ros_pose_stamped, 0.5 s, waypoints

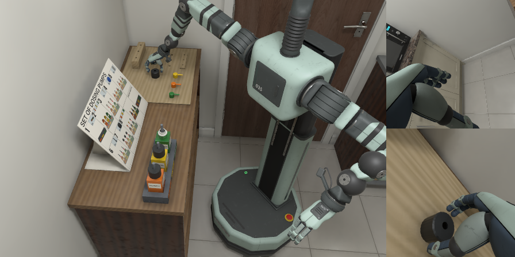R 239 -684 47, -1 0 -100, 75 -67 0, 58, tips 12 4 104, 20 75 105, 6 75 105, -9 33 55. L 341 418 193, 1 1 -100, -100 5 -1, 81, tips 13 10 103, 18 -89 104, 3 -89 105, -11 -90 102. Base. Camera 849 584 1067, -38 -57 -73, -83 56 0
right_pose: {position: {x: 0.2391, y: -0.6836, z: 0.0473}, orientation: {x: 0.913, y: 0.409, z: -0.003, w: 0.000}}
right_gripper: {position: 0.0584}
right_thumb: {thumb_x: 0.0121, thumb_y: 0.0039, thumb_z: 0.1044}
right_index: {index_x: 0.0198, index_y: 0.0748, index_z: 0.1053}
right_middle: {middle_x: 0.0055, middle_y: 0.0748, middle_z: 0.1055}
right_ring: {ring_x: -0.0087, ring_y: 0.0335, ring_z: 0.0552}
left_pose: {position: {x: 0.3410, y: 0.4179, z: 0.1928}, orientation: {x: -0.688, y: 0.725, z: 0.001, w: 0.006}}
left_gripper: {position: 0.0806}
left_thumb: {thumb_x: 0.0126, thumb_y: 0.0103, thumb_z: 0.1033}
left_index: {index_x: 0.0177, index_y: -0.0890, index_z: 0.1043}
left_middle: {middle_x: 0.0033, middle_y: -0.0895, middle_z: 0.1053}
left_ring: {ring_x: -0.0106, ring_y: -0.0901, ring_z: 0.1021}
base: {forward: 0.0000, left: 0.0000, turn_left: 0.000}

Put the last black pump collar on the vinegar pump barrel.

right_pose: {position: {x: 0.2394, y: -0.6844, z: 0.0361}, orientation: {x: 0.913, y: 0.409, z: -0.003, w: 0.001}}
right_gripper: {position: 0.0562}
right_thumb: {thumb_x: 0.0131, thumb_y: 0.0058, thumb_z: 0.1044}
right_index: {index_x: 0.0198, index_y: 0.0728, index_z: 0.1053}
right_middle: {middle_x: 0.0055, middle_y: 0.0728, middle_z: 0.1055}
right_ring: {ring_x: -0.0087, ring_y: 0.0335, ring_z: 0.0553}
base: {forward: 0.0000, left: -0.0001, turn_left: 0.000}
